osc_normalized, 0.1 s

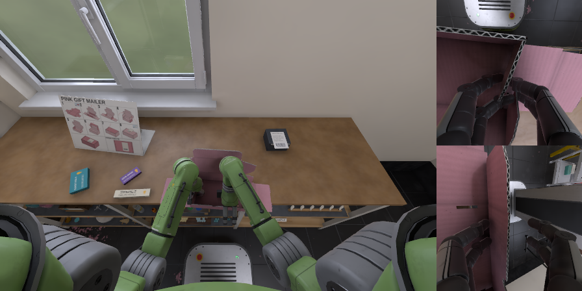R 285 -47 839, -44 0 -90, -90 0 44, 64, tips 19 -40 146, 18 40 146, -18 40 146, -18 -41 146. L 394 116 821, 7 0 -100, 0 100 0, 0, tips 17 -3 142, 18 -16 145, -18 3 138, -18 18 146. Base. Head 0 54. Camera 104 0 1608, 58 0 -81, 0 -100 0

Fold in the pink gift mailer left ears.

[0.000, 0.000, 0.000, 0.006, -0.003, 0.000, -0.02, 0.000, 0.000, 0.000, 0.000, 0.000, 0.000, 0.000, 0.000, 0.000, 0.000, 0.000, 0.000, -0.026, 0.002, 0.003, 0.000, 0.000, 0.000, 1.00, 0.000, 0.000, 0.000, 0.000, 0.000, 0.000, 0.000, 0.000, 0.000, 0.000, 0.000, 0.000, 0.000, 0.000, 0.000, 0.000, 0.000]
